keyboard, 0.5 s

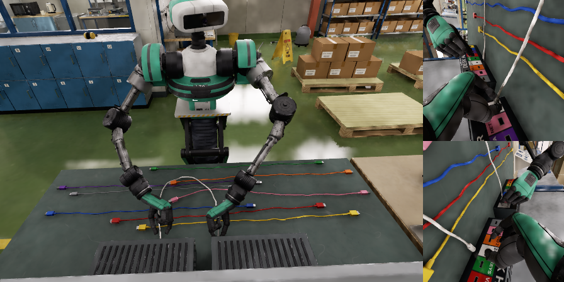R -202 731 473, 2 71 -70, 100 0 2, 12, tips 15 28 124, 15 66 126, 6 44 74, -10 41 66, -21 39 59. L -1 751 453, 2 71 -71, 100 -6 -4, 0, tips 18 -37 124, 17 -57 125, 6 -45 63, -10 -43 56, -22 -42 51. Base. Camera 795, -2 59 81, 100 3 0

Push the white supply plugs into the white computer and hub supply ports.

L> s4 e2 l2 thumb 2 0 -1
